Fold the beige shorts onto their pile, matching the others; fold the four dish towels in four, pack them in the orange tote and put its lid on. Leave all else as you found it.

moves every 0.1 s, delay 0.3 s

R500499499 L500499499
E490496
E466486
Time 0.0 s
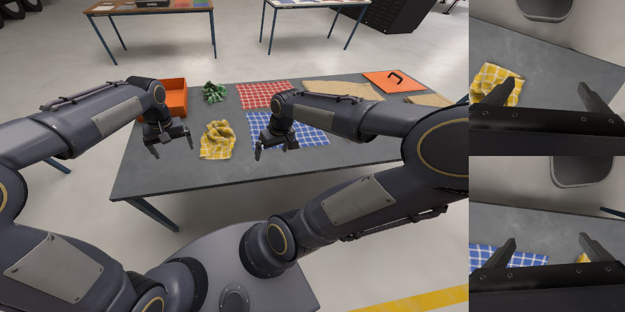C554 R535621341500600500407500464110e566531276 L446610336500600500407500464110e428533262 E479553

E431471
E399457
E378449
E374447
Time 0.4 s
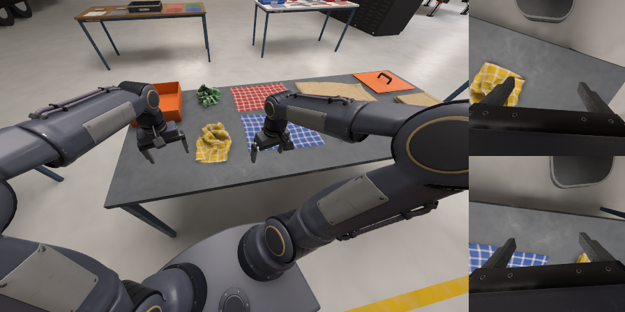C552 R528621343500600500409500458110e563532280 L439610332500600500409500458110e426534257 E475552

E388453
E419466
hold
hold
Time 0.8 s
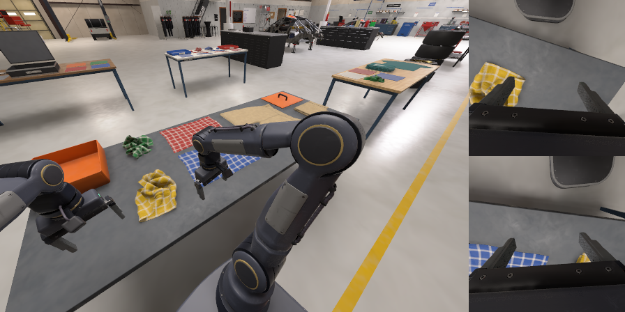C541 R472626341500600500439500421110e532536301 L398614289500600500439500421110e422538217 E447540

hold
hold
hold
hold
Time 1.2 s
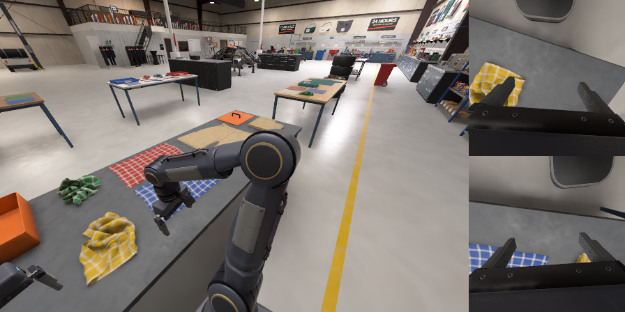C535 R449628331500600500457500410110e516539305 L387616266500600500457500410110e426540199 E435535

hold
E508503
E528514
E559530
E593547
E623562
E642572
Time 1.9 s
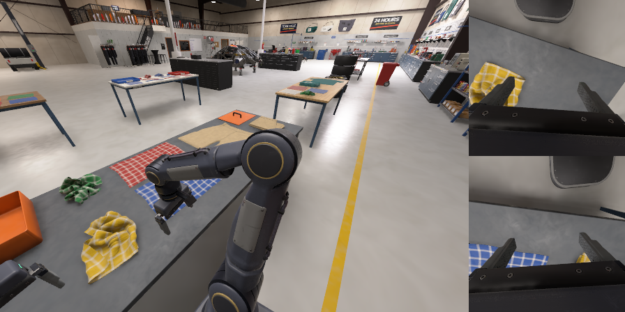C536 R451628333500600500455500411110e518538305 L389616269500600500455500411110e425540202 E437536

E649576
E644573
E625564
E597549
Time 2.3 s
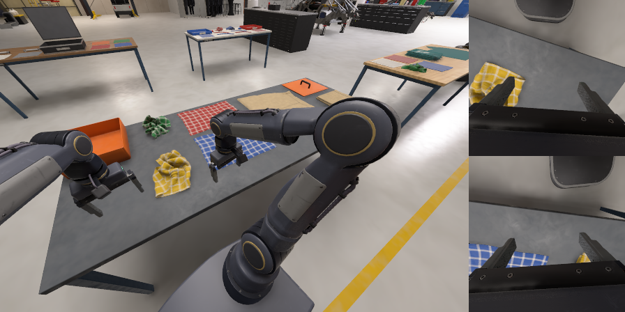C549 R502623346500600500421500439110e550533292 L417611315500600500421500439110e422535239 E462549

E560531
hold
hold
hold
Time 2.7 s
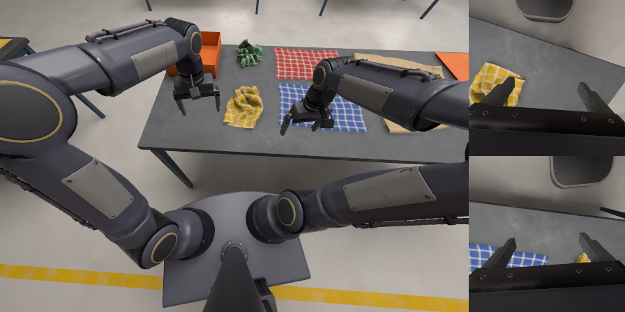C565 R563617332500600500401500490110e576528261 L475606350500600500401500490110e438530283 E494565

hold
hold
hold
L483502492500500500460
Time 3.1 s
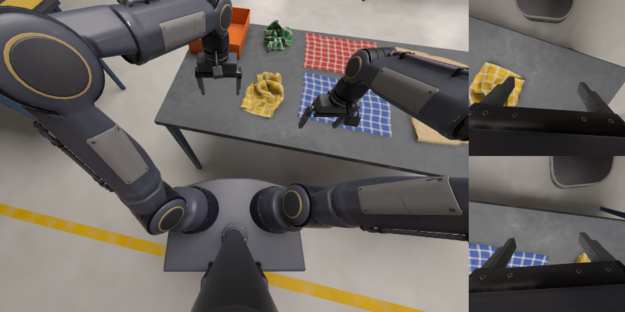C568 R573616326500600500400500500110e578527254 L487605353500600500400500500110e444529291 E500568

L466505485500500500460
L457505481500500500460
L458505482
L458505483500500500500
L458505482500500500460
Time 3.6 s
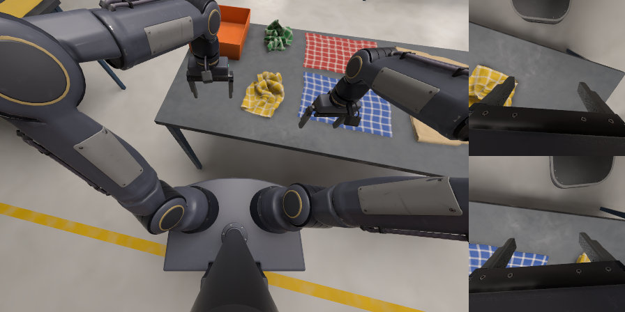C568 R573616326500600500400500500110e578527254 L479607350500600500400500500110e440528287 E500568

L459505482
L459505482
L459505482
L458505482
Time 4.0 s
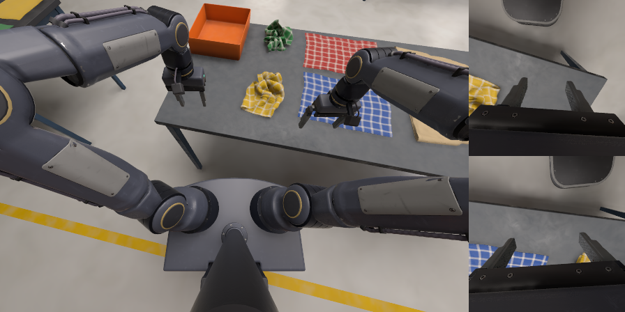C568 R573616326500600500400500500110e578527254 L462609343500600500400500501059e430526277 E500568

L458505482
L459505482
L459505482
L459505482
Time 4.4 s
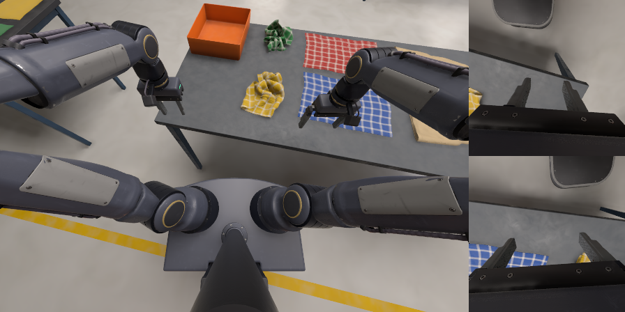C568 R573616326500600500400500500110e578527254 L445611336500600500400500501055e423526266 E500568

L459505482
L462505483
L476503489
hold
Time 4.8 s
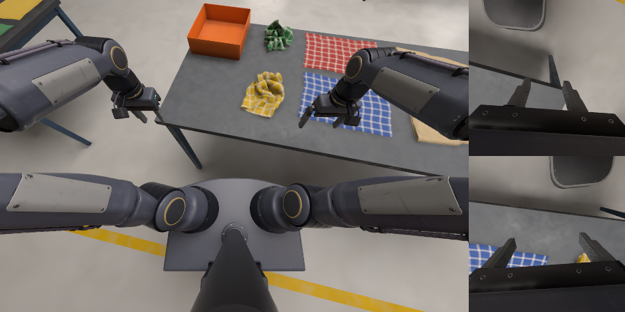C568 R573616326500600500400500500110e578527254 L427614328500600500400500501055e420527257 E500568

hold
hold
hold
hold
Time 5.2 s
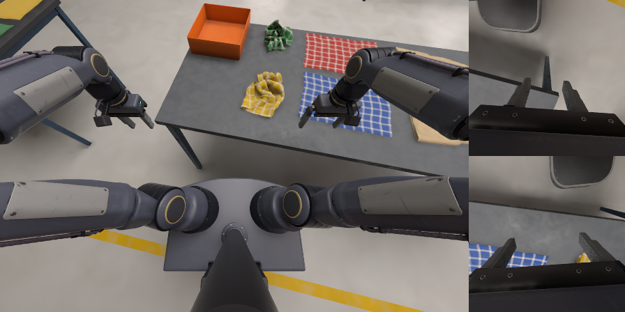C568 R573616326500600500400500500110e578527254 L419615325500600500400500501055e419528252 E500568

L500499499
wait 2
B500499500
B500496500
B500492499
B500488499
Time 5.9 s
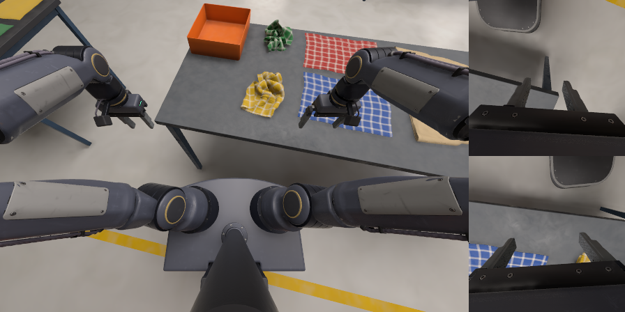C568 R573616326500600500400500500110e578527254 L419615325500600500400500501055e419528252 E500568

B499484498
B499480498
B499476497
B500471497
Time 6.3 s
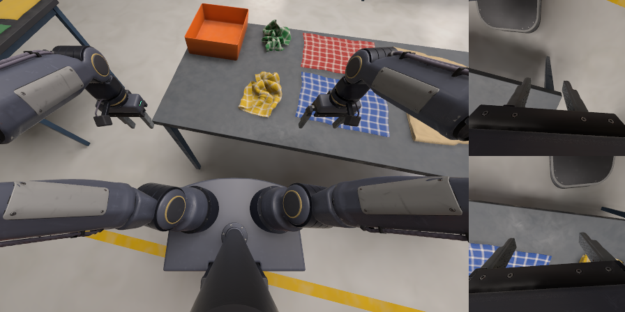C568 R573616326500600500400500500110e578527254 L419615325500600500400500501055e418528252 E500568

B499467496
B499464496
B499461496
B499456496
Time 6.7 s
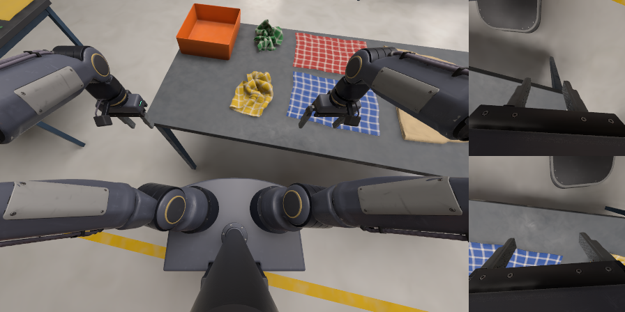C568 R573616326500600500400500500110e577527254 L419615325500600500400500501055e417528252 E500568

B499453495
B498450495
B498446494
B498442494
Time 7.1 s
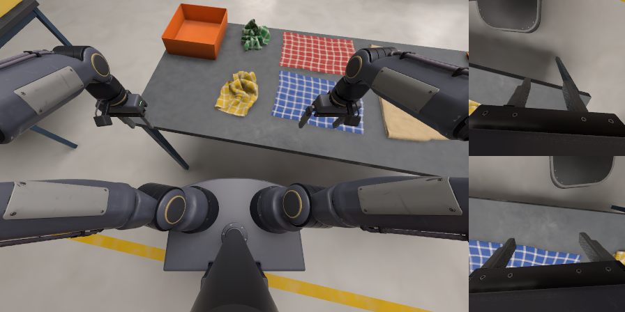C568 R573616326500600500400500500110e576527254 L419615325500600500400500501055e417528252 E500568

B499439494
B498439494
B498435493
B498433493
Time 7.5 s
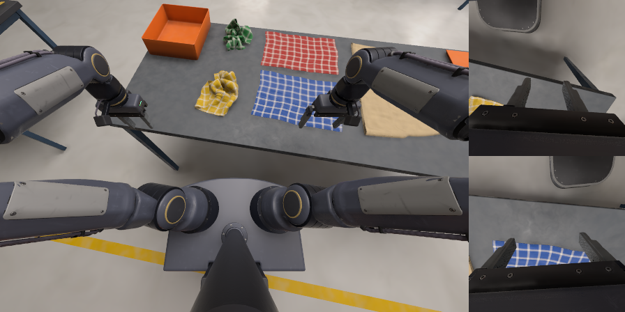C568 R573616326500600500400500500110e575527254 L419615325500600500400500501055e416528252 E500568

R501500499 B498431493
B498428492
B498427492
B498424492
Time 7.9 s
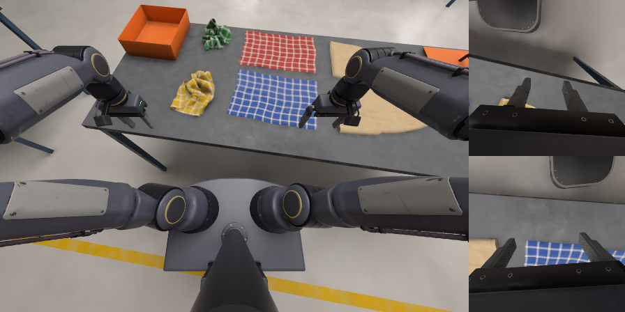C568 R573616326500600500400500500110e575527254 L419615325500600500400500501055e415528252 E500568

B497424492
B497423492
B497421492
B498421492
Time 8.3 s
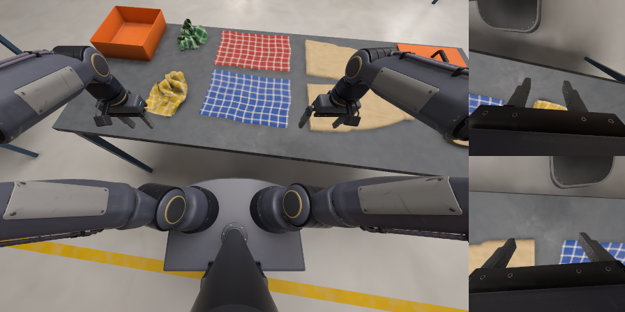C568 R573617326500600500400500500110e574527254 L419615325500600500400500500055e415528252 E500568

B498420492
B497421492
B497420492
B497421491
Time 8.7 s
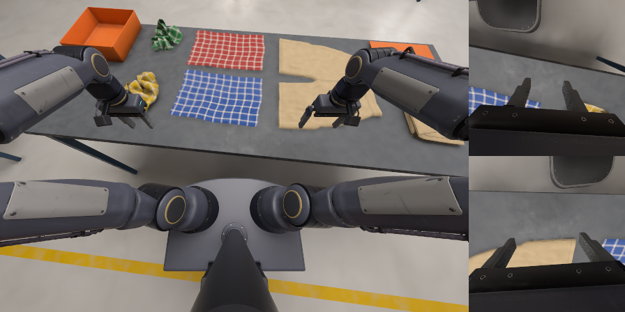C568 R573617326500600500400500500110e574527255 L419615325500600500400500500055e415528252 E500568

B498422491
B498422492
B498422492
B497424492
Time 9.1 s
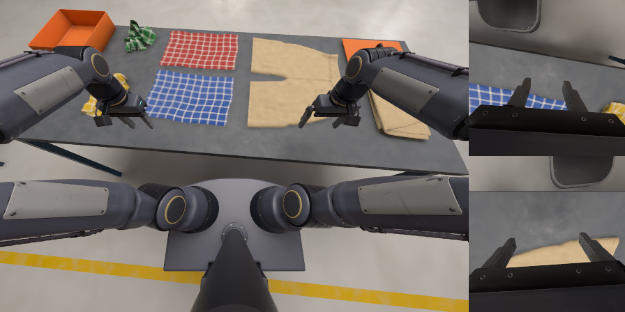C568 R573617326500600500400500500110e574527255 L419615325500600500400500500055e414528252 E500568

B497425492
B498427493
B498428493
B498431493
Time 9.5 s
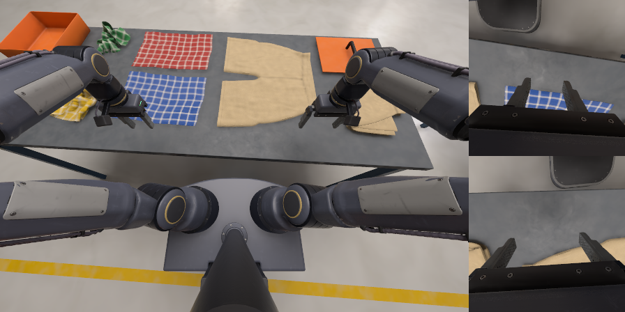C568 R573617326500600500400500500110e574527254 L419615325500600500400500500055e415528252 E500568

B498434493
B498434493
B498437493
B498440494
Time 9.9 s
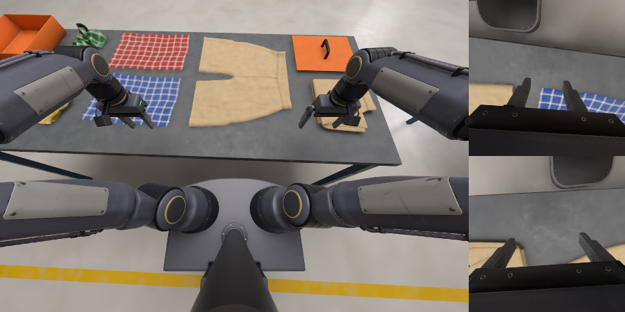C568 R573617326500600500400500500110e575527254 L419615325500600500400500500055e415528252 E500568

B498442494
B498445494
B499450494
B499452495
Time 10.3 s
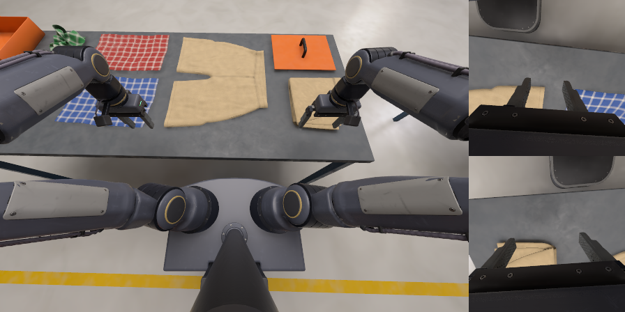C568 R573616326500600500400500500110e575527254 L419615325500600500400500500055e416528252 E500568

B499456496
B499459496
B499464496
B499467496
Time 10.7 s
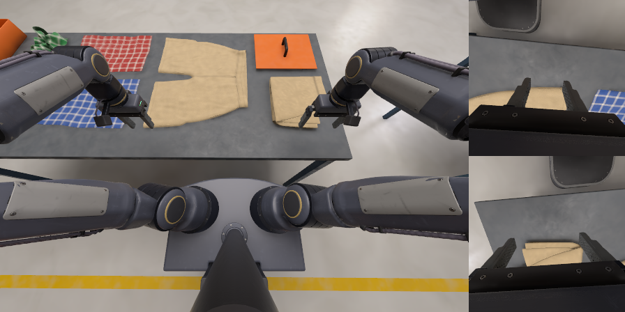C568 R573617326500600500400500500110e576527254 L419615325500600500400500500055e416528252 E500568

B499471497
B499475498
B499479498
B500484498
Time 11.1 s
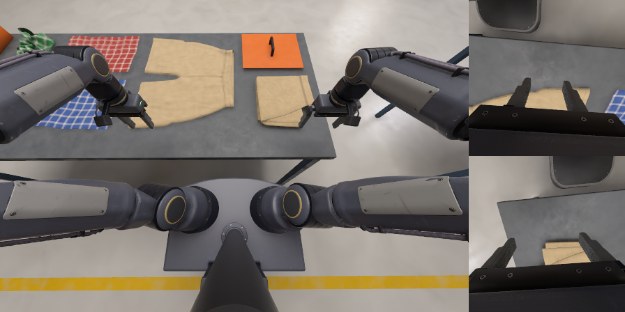C568 R573617326500600500400500500110e576527254 L419615325500600500400500500055e417528252 E500568

B500487498
B500491499
hold
hold
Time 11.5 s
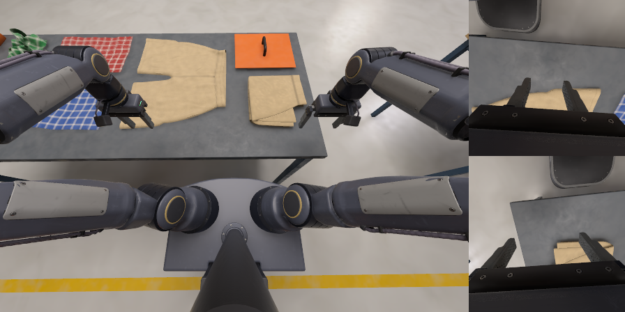C568 R573617326500600500400500500110e577527254 L419615325500600500400500500055e418528252 E500568

hold
hold
hold
E500499
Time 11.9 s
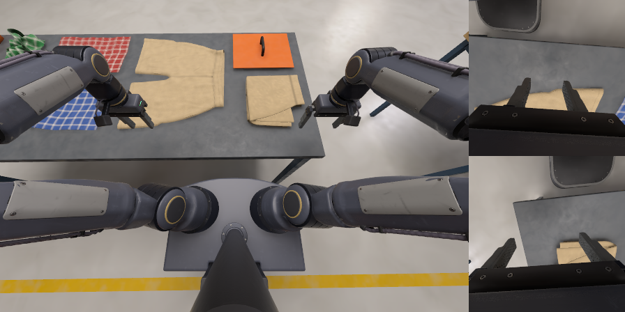C568 R573616326500600500400500500110e578527254 L419615325500600500400500500055e419528252 E500568

E493488
E480464
E466440
E461429
E468441
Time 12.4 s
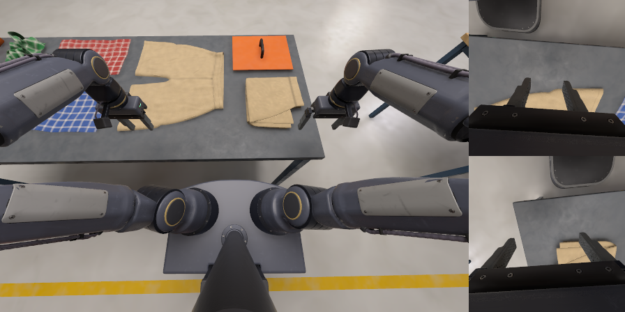C567 R572617326500600500400500499110e578527255 L418615324500600500400500499055e419528251 E499567

hold
hold
hold
hold
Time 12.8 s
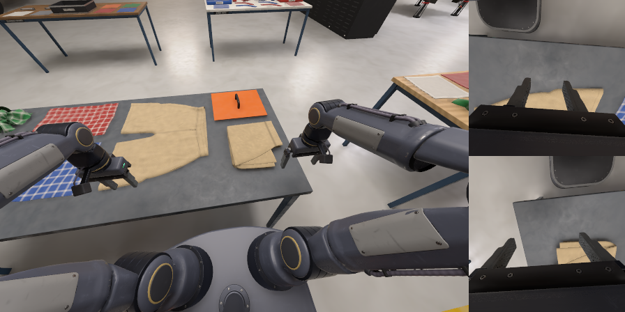C552 R558621331500600500401500485110e574532261 L406620306500600500401500485055e417533234 E491552

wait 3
B501503500
B502512500
B505525501
B507537501
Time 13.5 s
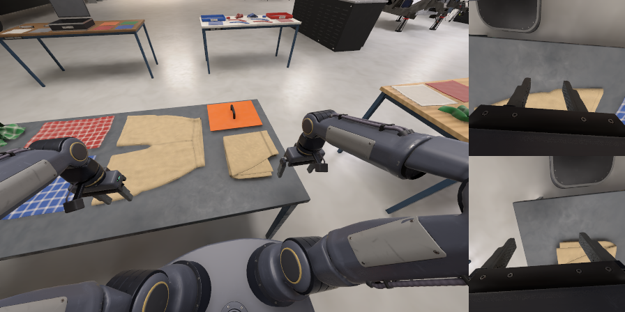C550 R556622331500600500401500483110e574533262 L405620304500600500401500483055e417533232 E490550

B509547501
B511555501
B512562502
B513566502
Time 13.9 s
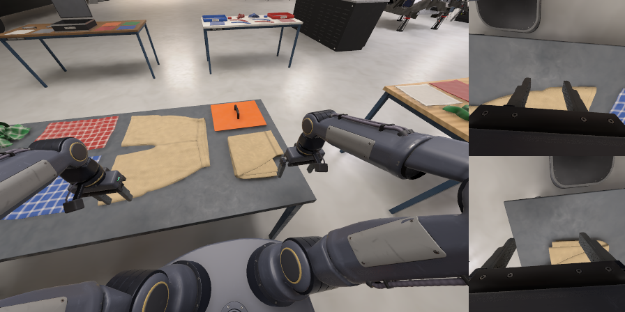C550 R556622331500600500401500483110e573533262 L405620304500600500401500483055e416533232 E490550

B513567502
B513564502
B512560502
B510554501
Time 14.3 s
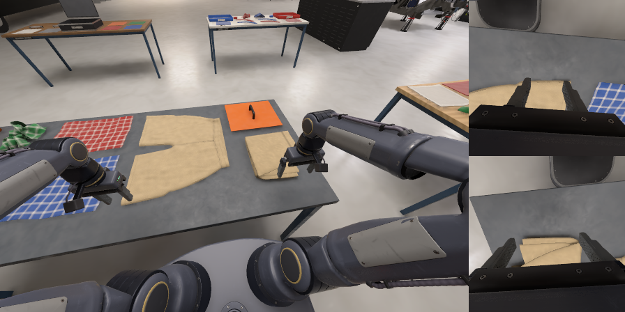C550 R556622331500600500401500483110e573533262 L405620304500600500401500483055e417533232 E490550

B509547501
B507536501
B505524501
B502512500
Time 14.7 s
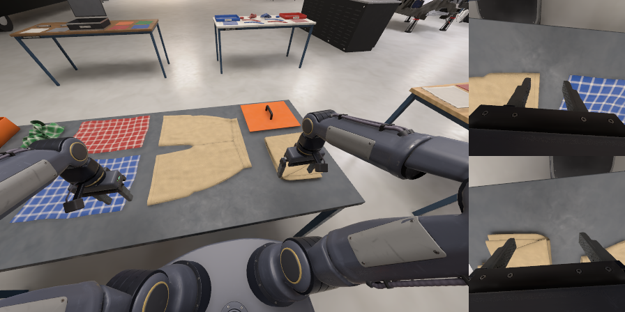C550 R556622331500600500401500483110e574533261 L405620304500600500401500483055e417533232 E490550

hold
hold
hold
hold
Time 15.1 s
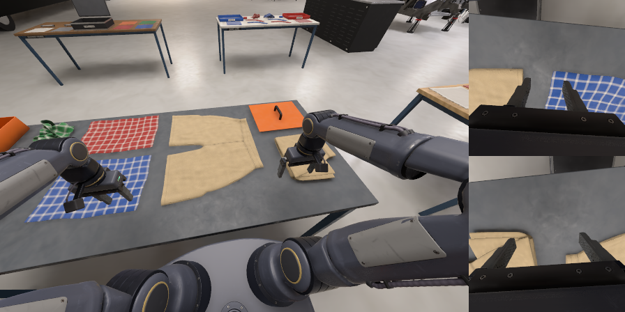C550 R557622331500600500401500483110e575533261 L406621304500600500401500483055e418533232 E490550

hold
hold
hold
E504501
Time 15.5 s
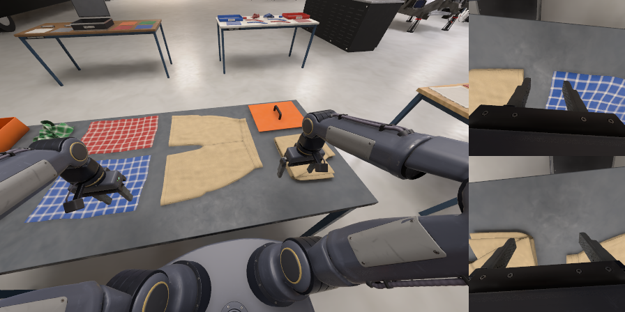C550 R556622331500600500401500483110e574533262 L405620304500600500401500483055e417533232 E490550

E519504
E536507
E543509
E533507
hold
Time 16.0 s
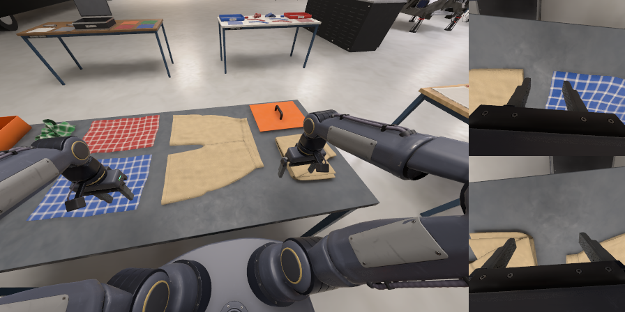C550 R558622330500600500401500485110e574533260 L406620306500600500401500485055e417533234 E491550

hold
hold
hold
hold
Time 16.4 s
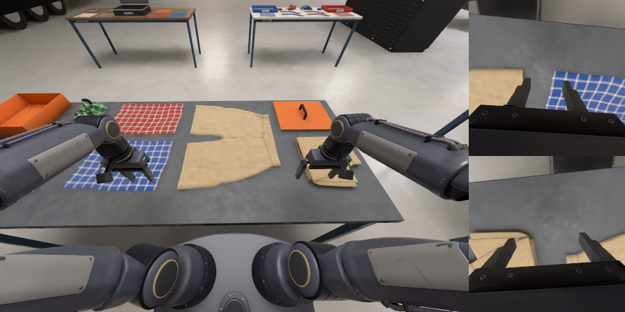C552 R572621321500600500400500499110e578532249 L419620319500600500400500500055e419533246 E500552

hold
R497503512500493500460 L504503512500507500540
R494506524500487500460 L507506524500513500540
R493508532500484500460 L509508532500516500540
R492507532500483500500 L509508532500517500540
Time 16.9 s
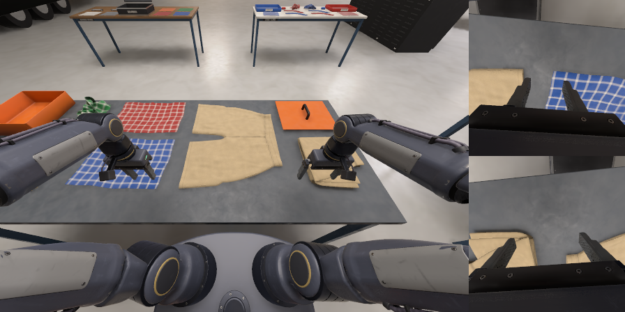C552 R573621321500600500400500500110e578532249 L419620320500600500400500501055e419533247 E500552

R492507531501483500500 L509508531500517500540
R492507531501483500470 L508508530501517500540
R493507530501483500500 L508508530501516500527
R493507530500483500500 L509507530500517500500
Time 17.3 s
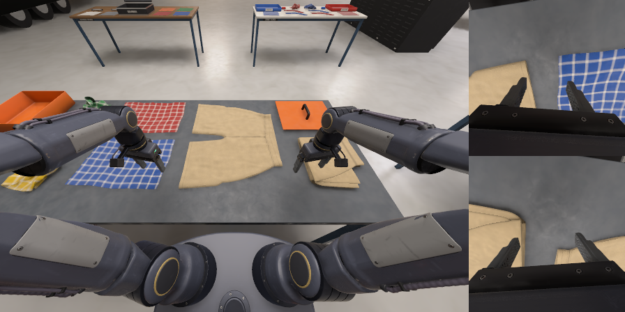C552 R570625334500600499403500476089e579533262 L423623333500600499403500525076e421532260 E500552

R493507530500483500500 L509507530500517500500
R493507530500484500500 L509508530501516500500
R493507530501484500500 L508508530501516500500
R493507530501483500500 L509508531500517500500
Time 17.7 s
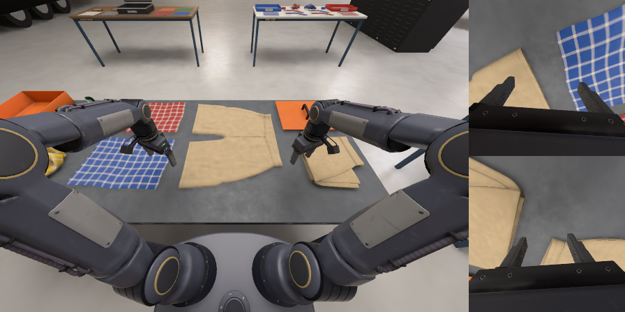C552 R567628347500600499412500453066e578535275 L427626346500600499412500547110e424533274 E500552

R492507530501483500500 L508507530500516500500
R492507530500483500500 L509507530501516500500
R493507530500484500500 L508507530501516500500
R493507530501484500500 L509508530500517500500
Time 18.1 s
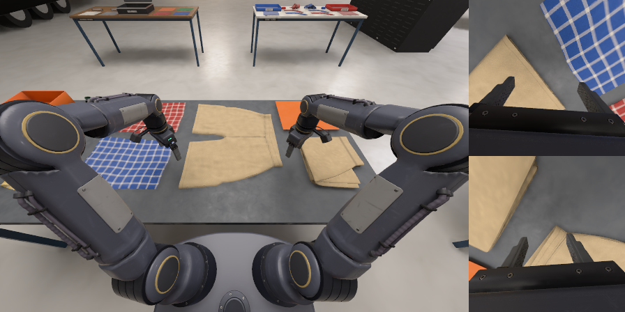C552 R564631360500600500425500433066e577540287 L430630359500600499426500567110e427537286 E500552

R493507530501484500500 L509508530500517500500
R493506530501483500500 L509508530501516499500
R493507530500483500500 L508507530501516499500
R493507530500483500500 L508508530500516500500
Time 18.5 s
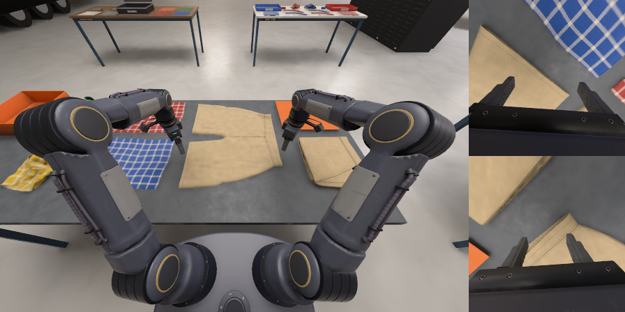C552 R561634372500600500443500418066e576547299 L434634371500600499444501583110e429544298 E500552

R492507531500483500500 L509508531500517500500
R492507531501483500500 L509508531501517500500
R492507531501484500500 L508507531501517500500
R492507530501484500500 L509507530501516500500
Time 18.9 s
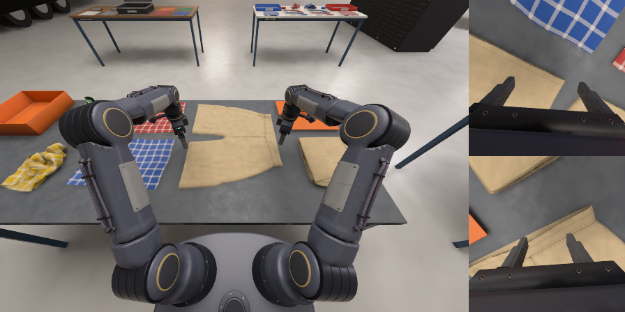C552 R558637385500600499465499406066e573555310 L438637384500600499464501593110e431552309 E500552

R492507531500483500500 L509508531500517500500
R493506528500484500500 L508507528500515500500
R495504518501490500500 L505504518501510500500
hold
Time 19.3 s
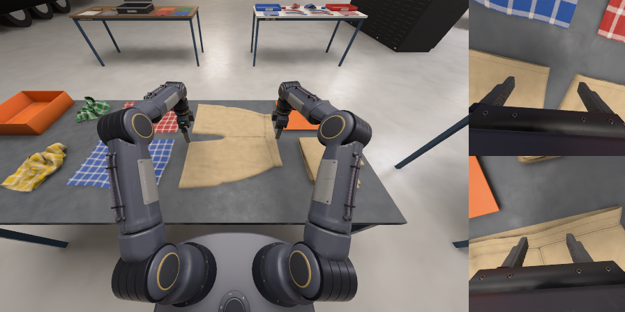C552 R555641398500600500488500401066e569567321 L441640397500600500488500599110e434563320 E500552

hold
hold
L500500499
hold
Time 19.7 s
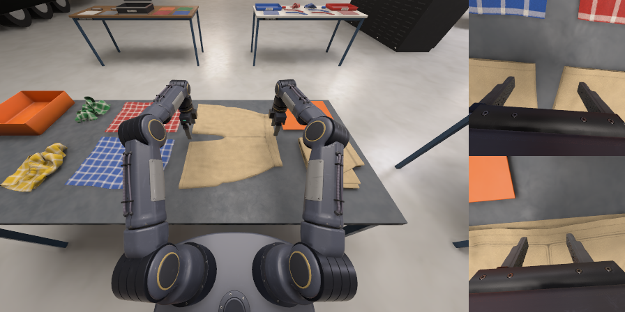C552 R553642405500600500500500400066e564576327 L443642404500600500500500600110e437573326 E500552

R500499498
hold
hold
hold
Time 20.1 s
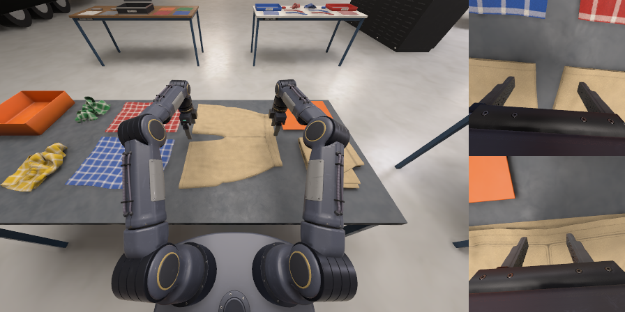C552 R553642405500600500500500400066e564576327 L443642404500600500500500600110e437573326 E500552

R503512499500500504500 L501513500
R505524499500500508500 L502525501
R505528500500500510500 L502529501
R501521500500500509500 L501522501
R500515499500500506500 L500516499
